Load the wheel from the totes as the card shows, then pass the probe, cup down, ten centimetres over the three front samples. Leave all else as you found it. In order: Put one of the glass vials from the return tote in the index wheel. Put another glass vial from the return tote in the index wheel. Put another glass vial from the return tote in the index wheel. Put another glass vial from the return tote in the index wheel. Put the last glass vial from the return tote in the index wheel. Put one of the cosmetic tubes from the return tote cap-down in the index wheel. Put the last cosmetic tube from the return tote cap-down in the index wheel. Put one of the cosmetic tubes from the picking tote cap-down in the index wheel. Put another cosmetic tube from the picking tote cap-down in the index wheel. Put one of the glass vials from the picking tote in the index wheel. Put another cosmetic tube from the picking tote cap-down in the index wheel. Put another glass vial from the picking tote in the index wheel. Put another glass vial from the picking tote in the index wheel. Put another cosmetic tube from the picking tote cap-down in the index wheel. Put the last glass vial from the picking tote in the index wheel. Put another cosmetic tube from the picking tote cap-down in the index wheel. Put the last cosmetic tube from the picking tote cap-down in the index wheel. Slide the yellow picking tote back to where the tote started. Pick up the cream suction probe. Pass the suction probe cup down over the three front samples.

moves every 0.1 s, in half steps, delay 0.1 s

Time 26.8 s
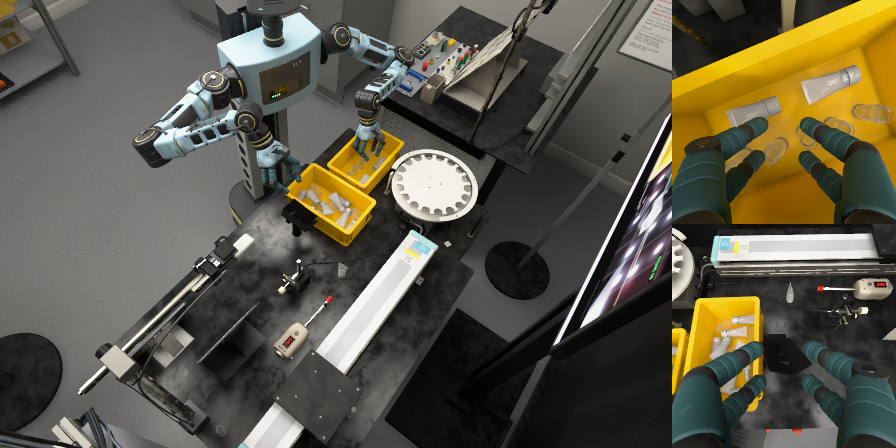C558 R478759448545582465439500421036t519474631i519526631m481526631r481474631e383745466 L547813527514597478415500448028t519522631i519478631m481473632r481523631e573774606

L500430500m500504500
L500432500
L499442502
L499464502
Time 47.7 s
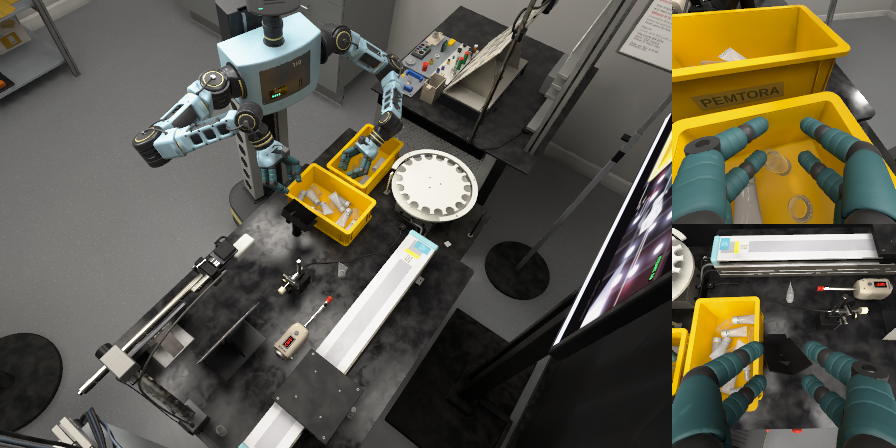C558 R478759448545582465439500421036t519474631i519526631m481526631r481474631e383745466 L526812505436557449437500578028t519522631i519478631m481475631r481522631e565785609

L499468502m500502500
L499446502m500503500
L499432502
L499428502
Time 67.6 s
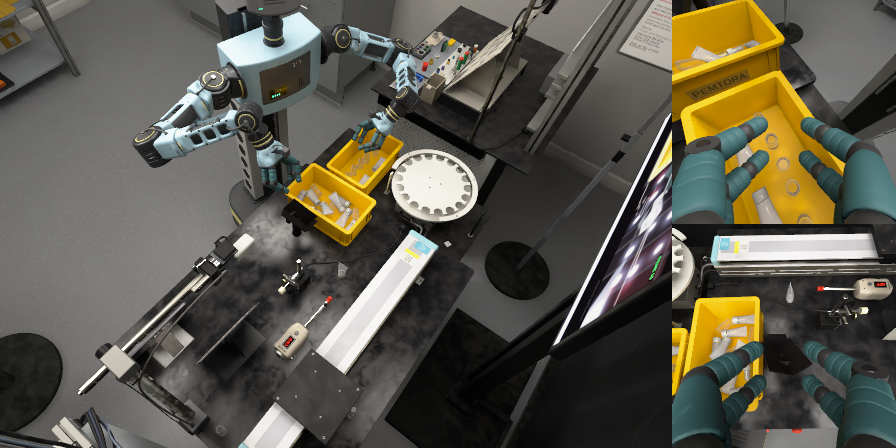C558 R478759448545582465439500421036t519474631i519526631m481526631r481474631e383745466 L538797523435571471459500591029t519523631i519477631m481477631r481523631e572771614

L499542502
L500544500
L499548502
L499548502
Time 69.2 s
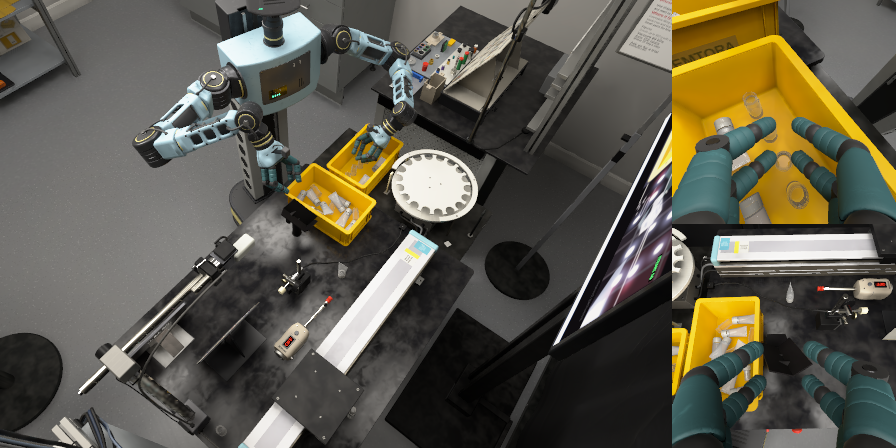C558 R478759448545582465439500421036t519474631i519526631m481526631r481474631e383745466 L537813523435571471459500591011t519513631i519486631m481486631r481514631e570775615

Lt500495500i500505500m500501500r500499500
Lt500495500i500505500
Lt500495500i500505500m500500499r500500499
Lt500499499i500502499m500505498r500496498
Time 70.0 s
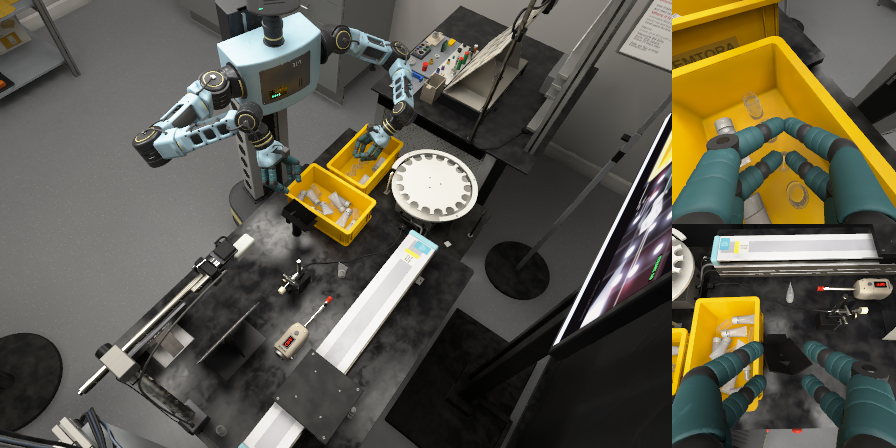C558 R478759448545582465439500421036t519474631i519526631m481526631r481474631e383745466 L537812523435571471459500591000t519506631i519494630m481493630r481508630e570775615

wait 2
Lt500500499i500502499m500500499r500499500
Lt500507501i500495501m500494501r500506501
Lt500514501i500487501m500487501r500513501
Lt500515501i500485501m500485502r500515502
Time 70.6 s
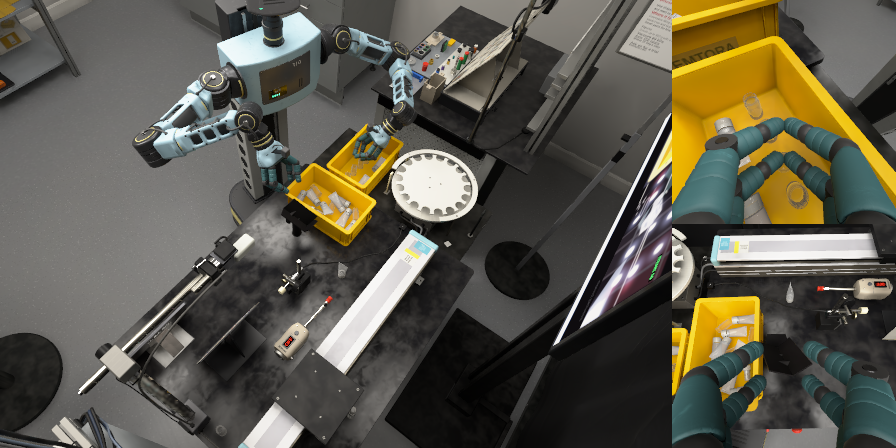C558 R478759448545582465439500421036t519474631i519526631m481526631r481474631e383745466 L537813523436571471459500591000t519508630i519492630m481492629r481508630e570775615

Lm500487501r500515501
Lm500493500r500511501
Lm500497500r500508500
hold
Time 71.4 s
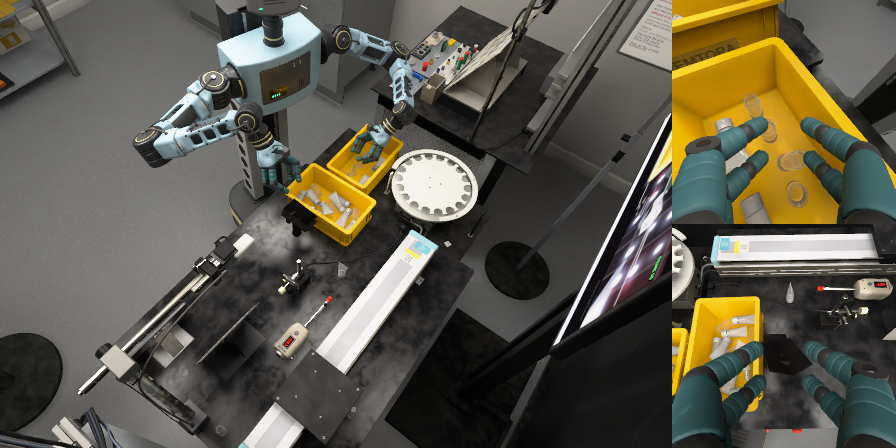C558 R478759448545582465439500421036t519474631i519526631m481526631r481474631e383745466 L537811523435571471459500591029t519523631i519478631m481477631r481528631e570775615

L499430502
L497436501
L499454502
L499472502
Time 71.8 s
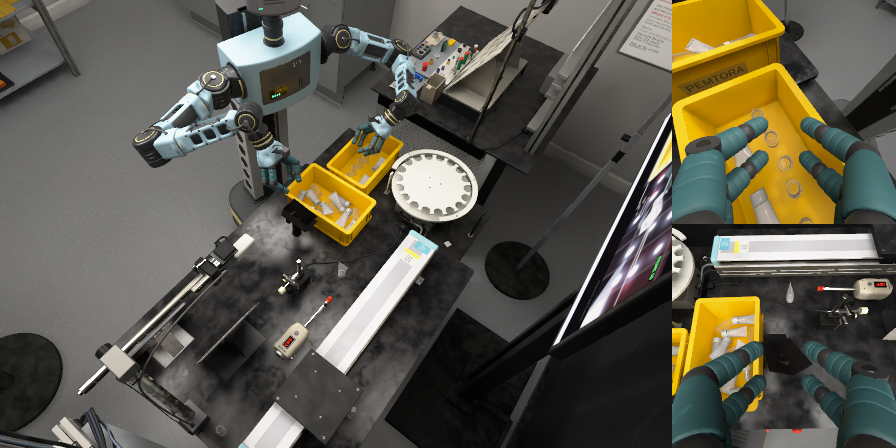C558 R478759448545582465439500421036t519474631i519526631m481526631r481474631e383745466 L537800523436571471458500591029t519523631i519478631m481477631r481523631e572772615

L499490502
hold
hold
L487498482500490500500
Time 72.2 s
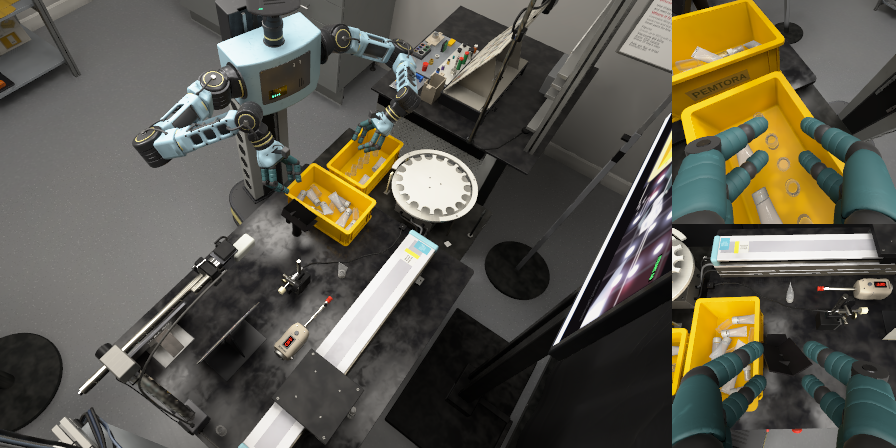C558 R478759448545582465439500421036t519474631i519526631m481526631r481474631e383745466 L537797523436571471459500591029t519523631i519478631m481477631r481523631e572771614

L478500464500482500500
L474512458500480500500e499514479
L479530467498482499500
L488554483
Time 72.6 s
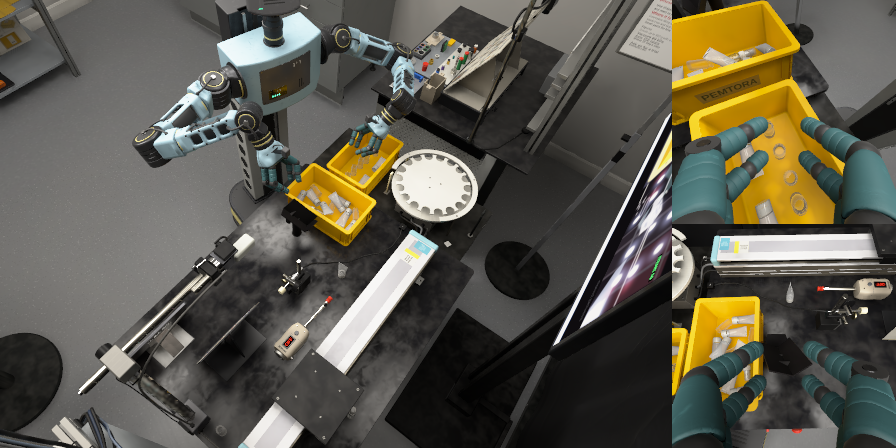C558 R478759448545582465439500421036t519474631i519526631m481526631r481474631e383745466 L534798517438571465451500587029t519523631i519478631m481477631r481523631e572773611

L494572495
L498574499500498500500
L499562502
L499538502
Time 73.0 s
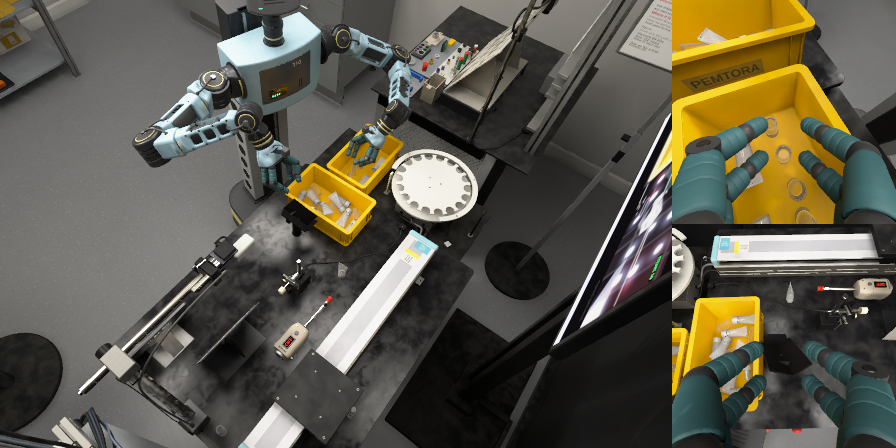C558 R478759448545582465439500421036t519474631i519526631m481526631r481474631e383745466 L533809515440570463448500585029t519523631i519478631m481477631r481523631e570776612

hold
hold
Lt500495500i500506500m500505500r500496500
hold
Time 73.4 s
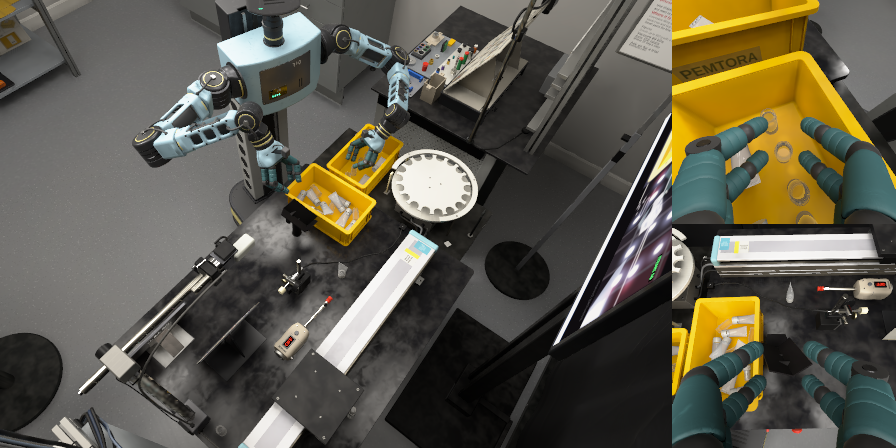C558 R478759448545582465439500421036t519474631i519526631m481526631r481474631e383745466 L533813515440571463448500585029t519523631i519478631m481477631r481523631e570777612

Lt500495500m500505500r500495500
Lt500494500i500506500m500505500r500496500
Lt500495500i500506500m500505500r500496500
Lt500494500i500506500m500505500r500496500
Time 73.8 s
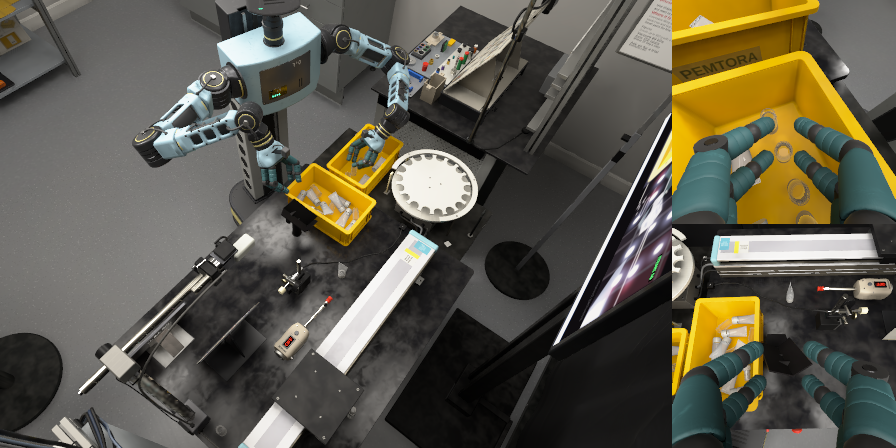C558 R478759448545582465439500421036t519474631i519526631m481526631r481474631e383745466 L533813515440571463448500585013t519515631i519486631m481484631r481517631e570777612

Lt500494500i500506500m500505500r500496500
Lt500494500i500506500m500505500r500496500
Lt500494500i500506500m500505500r500496500
Lt500495500i500505500m500505500r500496500
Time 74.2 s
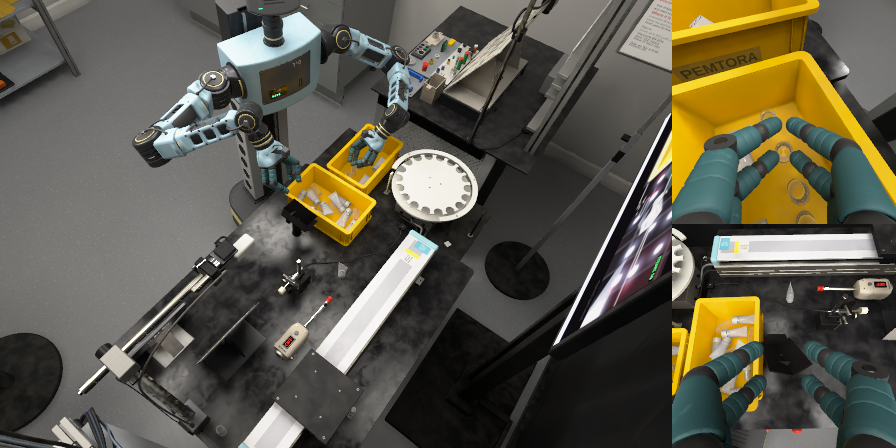C558 R478759448545582465439500421036t519474631i519526631m481526631r481474631e383745466 L533813515440571463448500585001t519509631i519491631m481489631r481513631e570777612

Lm500505500r500496500
Lm500505500r500501500
Lt500495498i500507497m500504498r500497499
Lt500494498i500508497m500504498r500495499
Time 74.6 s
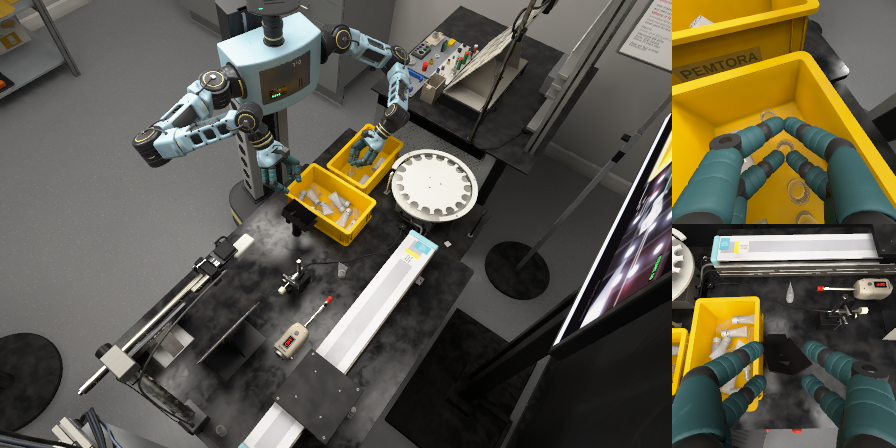C558 R478759448545582465439500421036t519474631i519526631m481526631r481474631e383745466 L533813515440571463448500585000t519506632i519493632m481494631r481510631e570777612

Lr500495498
Lt500495498i500508497
Lm500503499r500496499
hold
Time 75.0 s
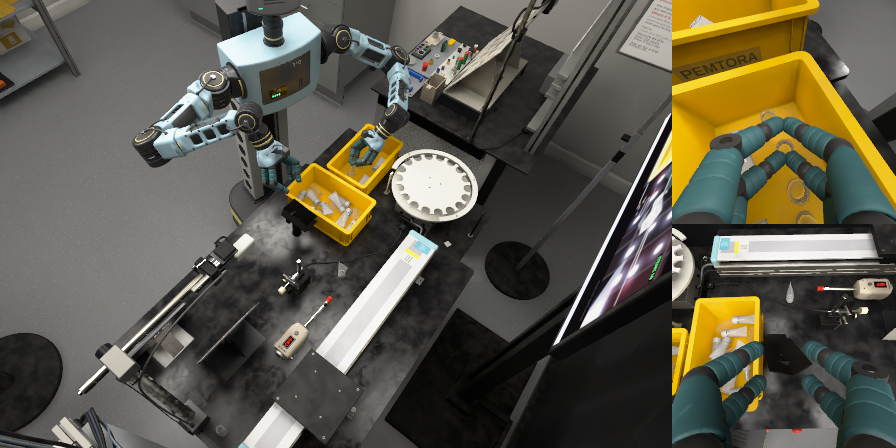C558 R478759448545582465439500421036t519474631i519526631m481526631r481474631e383745466 L533813515440571463448500585000t519505632i519493632m481495630r481508630e570777612

Lt500499498i500504497m500500499r500499499
Lt500509499i500494498m500492500r500506500
Lt500516500i500485499m500485501r500513501
Lt500516500i500484500m500484501r500514501
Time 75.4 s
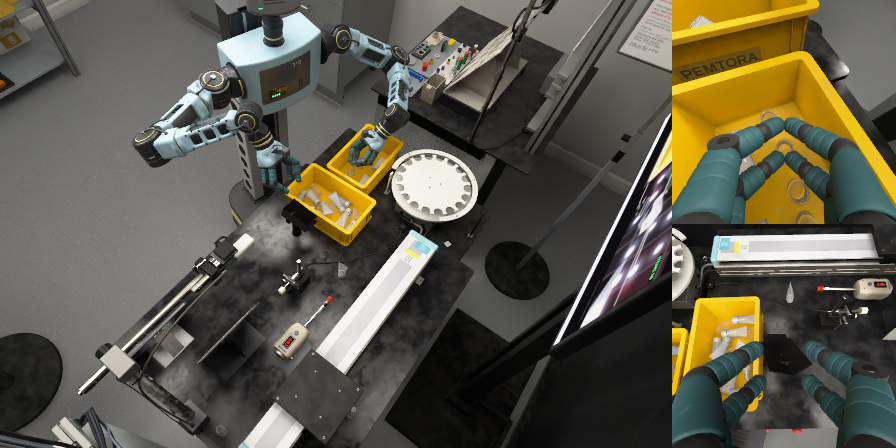C558 R478759448545582465439500421036t519474631i519526631m481526631r481474631e383745466 L533813515440571463448500585007t519513631i519489631m481489630r481512631e570777612

hold
hold
Lt500501500i500498500
hold
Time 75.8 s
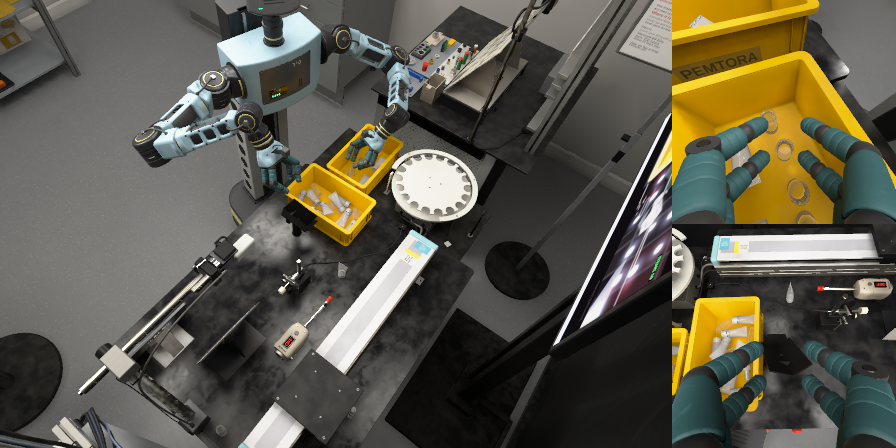C558 R478759448545582465439500421036t519474631i519526631m481526631r481474631e383745466 L533813515440571463448500585030t519523631i519477631m481478631r481522631e570777612

L499486502
L499468502
L499446502
L499432502
L499430502
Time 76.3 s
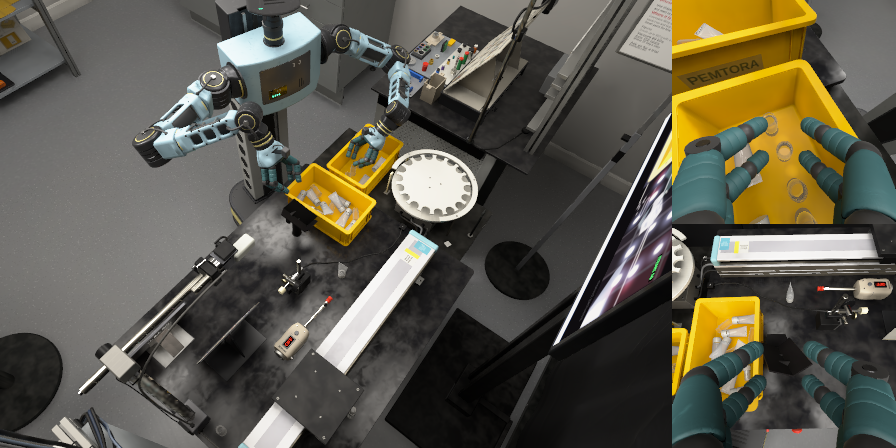C558 R478759448545582465439500421036t519474631i519526631m481526631r481474631e383745466 L533807515440571463447500585029t519523631i519477631m481477631r481523631e571775612

L500436500
L499456502
hold
hold
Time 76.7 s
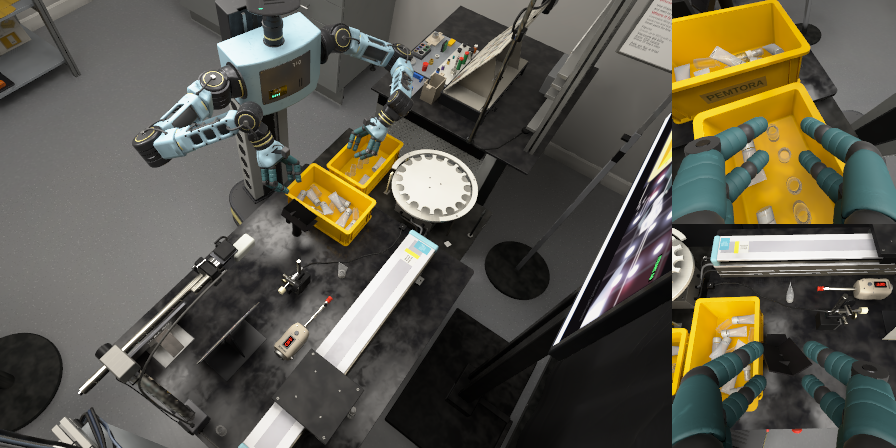C558 R478759448545582465439500421036t519474631i519526631m481526631r481474631e383745466 L533797515440571463447500585029t519523631i519477631m481477631r481523631e572773610

hold
L489500486494486508500
L478504469488472514500
L471516456484464519500
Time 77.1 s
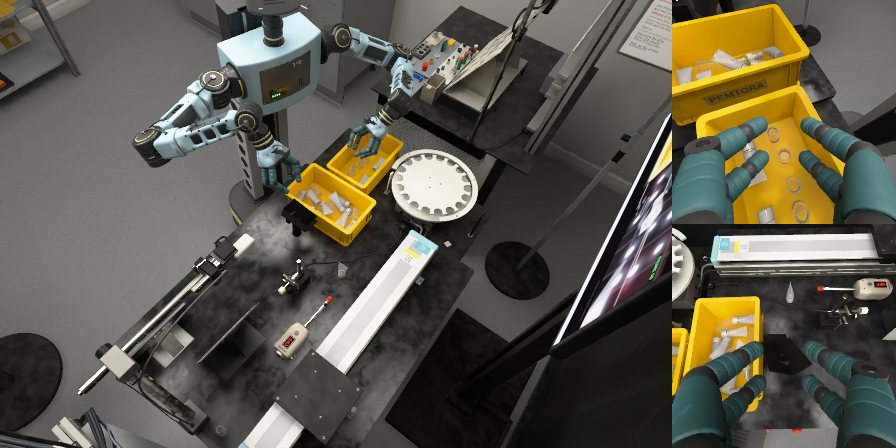C558 R478759448545582465439500421036t519474631i519526631m481526631r481474631e383745466 L533797515440570461446500584029t519523631i519477631m481477631r481523631e572773611

L471532456484464519500
L478552469486472515500
L487566482491480509500
L495568493496490504500
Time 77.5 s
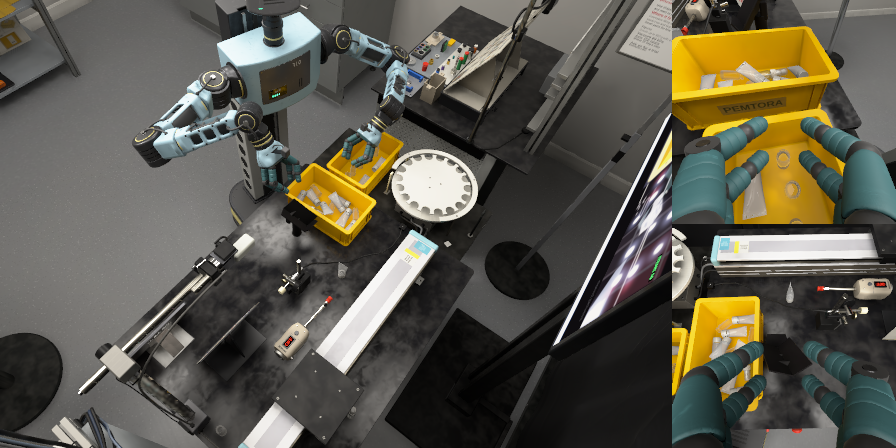C558 R478759448545582465439500421036t519474631i519526631m481526631r481474631e383745466 L528803506443559443429500571029t519523631i519477631m481477631r481523631e568779614

L496562498
L499540502
hold
hold
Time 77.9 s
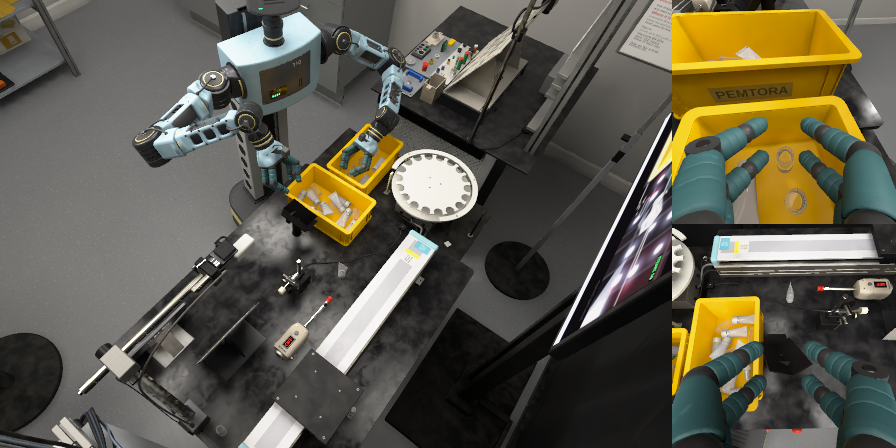C558 R478759448545582465439500421036t519474631i519526631m481526631r481474631e383745466 L528812505444557440427500569029t519523631i519477631m481477631r481523631e566782614

Lt500495500i500505500m500505500r500495500
hold
Lt500495500i500505500m500505500r500494500
Lt500495500i500505500m500505500r500494500
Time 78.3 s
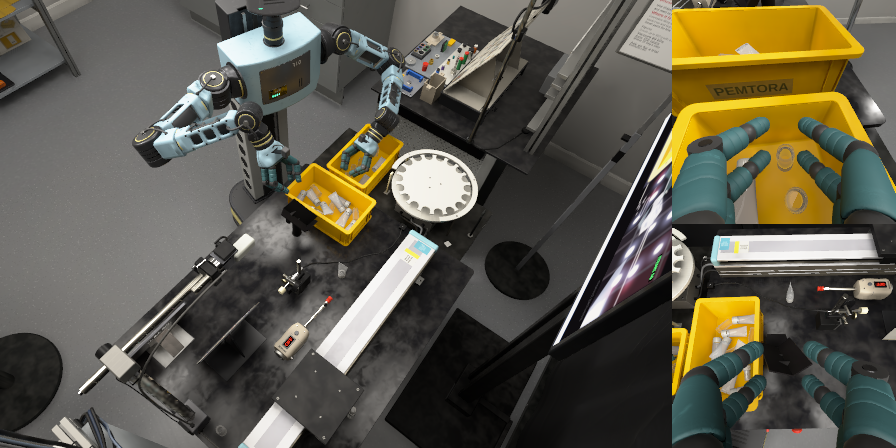C558 R478759448545582465439500421036t519474631i519526631m481526631r481474631e383745466 L528812506444557440427500569023t519519631i519480631m481480631r481520631e566782615

Lt500495500i500505500m500505500r500494500
Lt500495500i500505500m500505500r500495500
Lt500495500i500505500m500505500r500494500
Lt500495500i500505500m500505500r500494500
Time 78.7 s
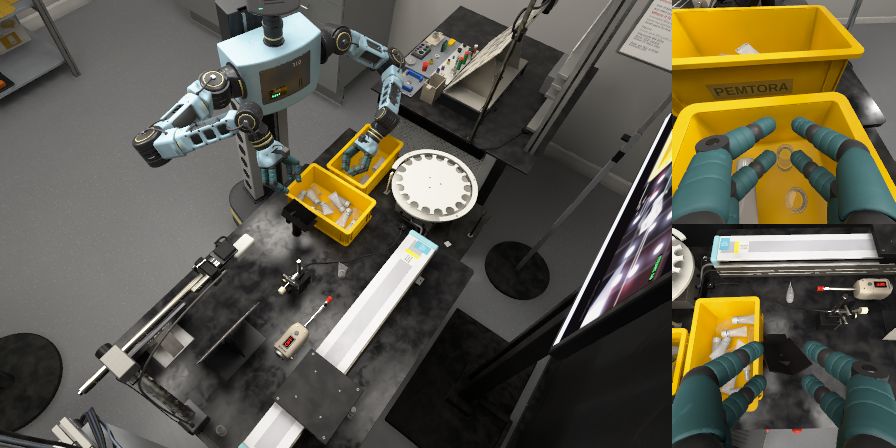C558 R478759448545582465439500421036t519474631i519526631m481526631r481474631e383745466 L528812506444557440427500569012t519514631i519486631m481486631r481514631e566782615

Lt500495500i500505500m500505500r500494500
Lt500495500i500505500m500505500r500499500
Lt500495500i500505500m500500499
Lt500499500i500502500m500503499r500496499
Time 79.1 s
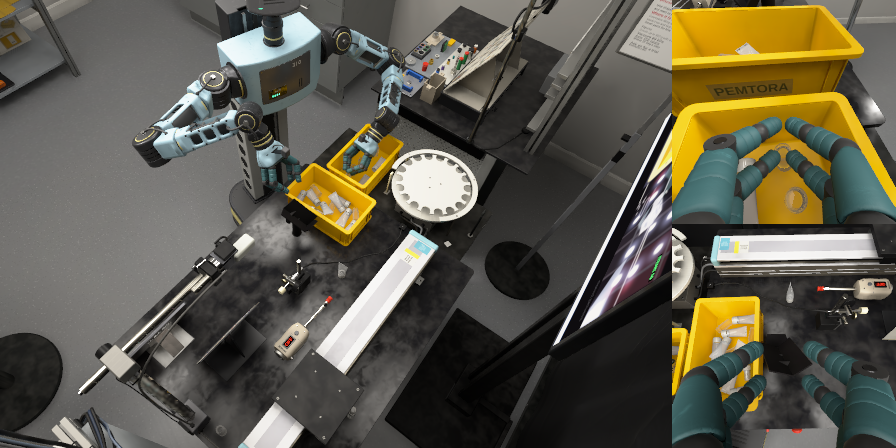C558 R478759448545582465439500421036t519474631i519526631m481526631r481474631e383745466 L528812506444557440427500569000t519508631i519491631m481489632r481510632e566782615

Lt500497498i500506497m500507497r500490496
Lt500496497i500508496m500510496r500488495
Lt500494497i500509495m500510496r500489495
Lt500497499i500504498m500504499r500496499
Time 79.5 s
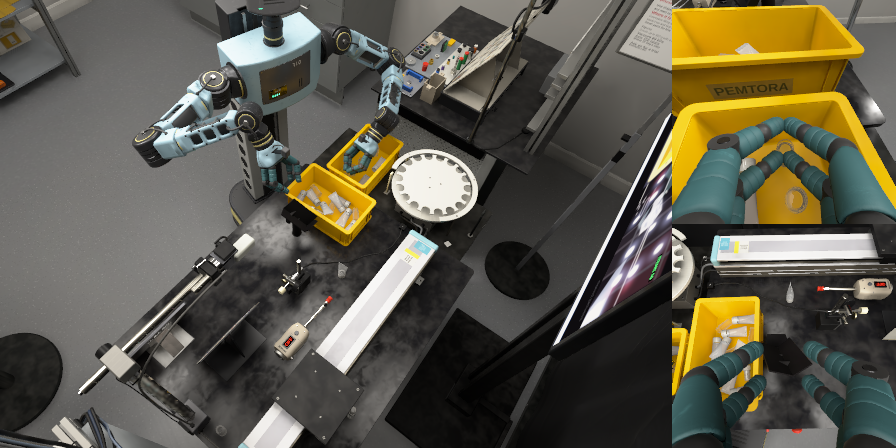C558 R478759448545582465439500421036t519474631i519526631m481526631r481474631e383745466 L528812506444557440427500569000t519506631i519493631m481493630r481505630e566782615

hold
Lt500502500i500499500m500499500r500501500
Lt500510500i500491500m500491500r500510500
Lt500516500i500485500m500486500r500516500
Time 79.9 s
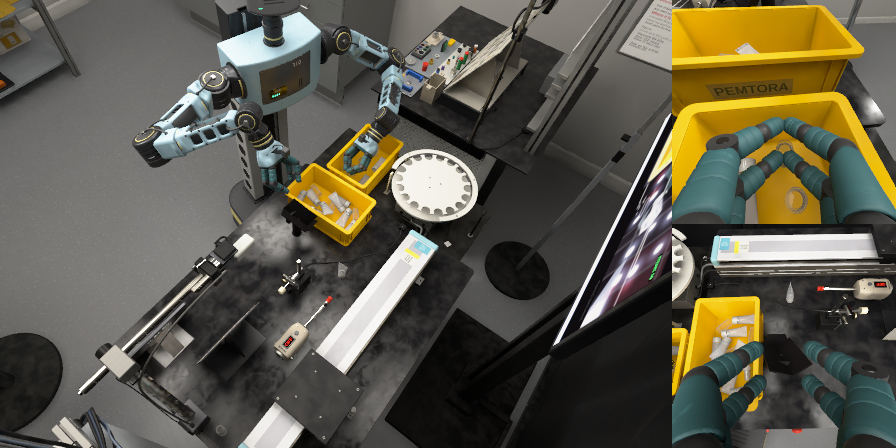C558 R478759448545582465439500421036t519474631i519526631m481526631r481474631e383745466 L528812506444557440427500569000t519507631i519492631m481492631r481506631e566782615

Lm500486500r500515500
hold
Lt500503500r500505500
Li500498500
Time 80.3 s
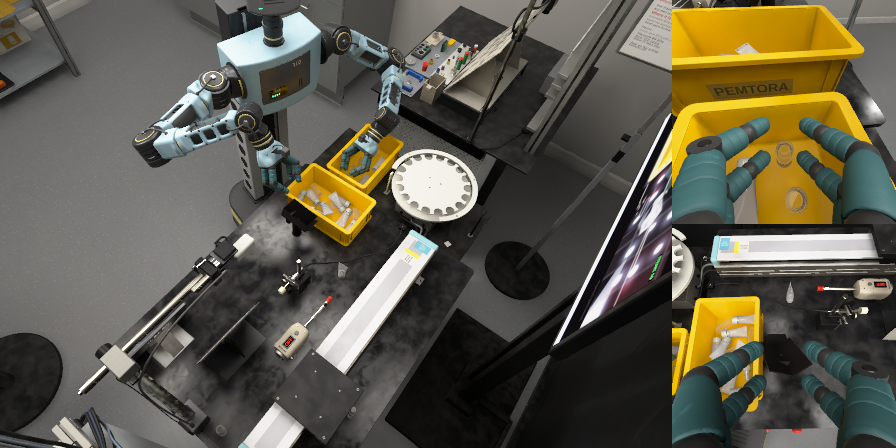C558 R478759448545582465439500421036t519474631i519526631m481526631r481474631e383745466 L528812506444557440427500569027t519522631i519479631m481478631r481521631e566782615

L499496502
L499482502
L499462502
L499440502
L500428500
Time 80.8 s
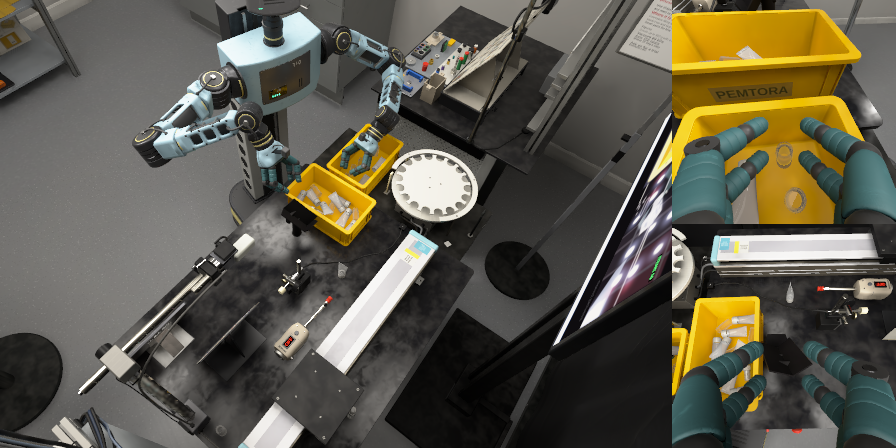C558 R478759448545582465439500421036t519474631i519526631m481526631r481474631e383745466 L528810506444557440427500569028t519522631i519478631m481477631r481523631e567781615

L497430501
L497442501
L499464502
hold
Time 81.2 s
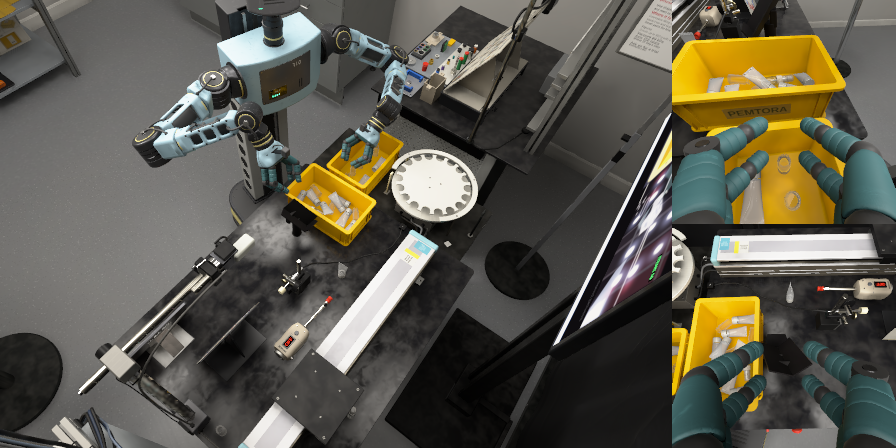C558 R478759448545582465439500421036t519474631i519526631m481526631r481474631e383745466 L528798506444558440427500568028t519522631i519478631m481477631r481523631e569778613

hold
hold
L514500521508500493500
L532500543518500482500
